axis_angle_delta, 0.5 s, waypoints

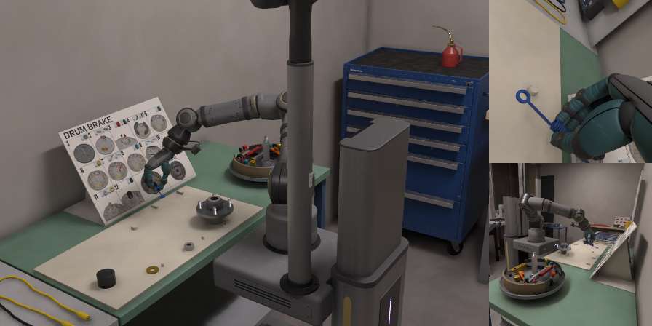R 505 25 962, 3 6 -100, 48 88 6, 7, tips 13 29 104, 20 50 105, 5 49 105. Base. Camera -655 1144 1689, 55 -74 -38, -81 -59 -3

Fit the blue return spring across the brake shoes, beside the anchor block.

position: -5.5 -21.5 2.7; rotation: 0.05 -0.06 -1.00 23.2; gripper: 0.0; thumb: 0.1 1.3 -0.4; index: -0.1 -0.5 -0.2; middle: -0.1 -0.7 -0.3
base: 0.0 0.0 0.0
